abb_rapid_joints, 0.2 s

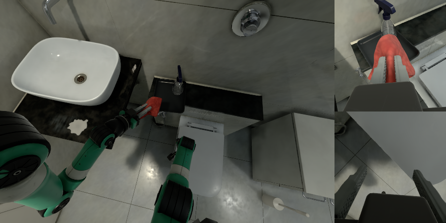R joints -38 48 8 0 -56 39, 331 63 668, 0 0 -100, 0 -100 0, 80. L joints 23 -36 144 0 -50 0, 265 308 894, 78 32 -54, 38 -93 0, 13. Torso joints 334. Base. Camera 228 48 1465, 18 31 -93, 87 -50 0
T_ROB_R: MoveAbsJ [-38.5,47.9,7.7,0.0,-55.5,38.5], vmax, fine, tool0;
T_ROB_R: g_MoveTo 80.0;
T_ROB_L: MoveAbsJ [22.5,-36.3,143.8,0.3,-50.1,-0.4], vmax, fine, tool0;
T_ROB_L: g_MoveTo 13.4;
Set_torso [334.3];
Set_base [0.0,0.0,0.0];

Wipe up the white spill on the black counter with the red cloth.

T_ROB_R: MoveAbsJ [-38.5,49.1,4.6,0.0,-53.7,38.5], vmax, fine, tool0;
T_ROB_L: MoveAbsJ [22.1,-36.7,143.8,-0.3,-49.8,0.4], vmax, fine, tool0;
T_ROB_L: g_MoveTo 7.5;
Set_base [-1.5,-3.1,0.6];
